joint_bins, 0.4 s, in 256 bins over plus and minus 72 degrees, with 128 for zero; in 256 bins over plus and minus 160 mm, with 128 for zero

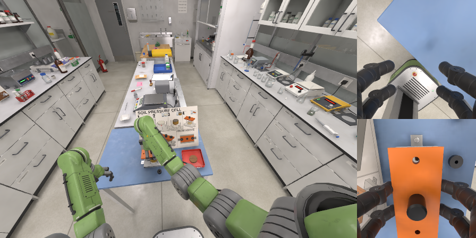R joints -34 31 23 58 123 144 -23, 532 103 102, 0 0 -100, -100 0 0, 53, tips 18 -34 146, 18 35 146, -18 35 146, -18 -34 146. L joints 28 -31 77 63 126 141 -128, 399 368 75, 0 0 -100, 70 -71 0, 57, tips 18 36 146, 18 -37 146, -18 -36 146, -18 36 146. Torso joints 759. Base. Camera 116 -8 762, 73 -9 -68, -12 -99 0

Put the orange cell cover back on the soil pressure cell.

128 128 127 129 129 127 129 77 128 128 128 128 128 128 128 128 128 128 128 128 128 128 128 128 128 128 128 115 128 128 128 128 128 128 128 128 128 128 128 128 128 128 128 128
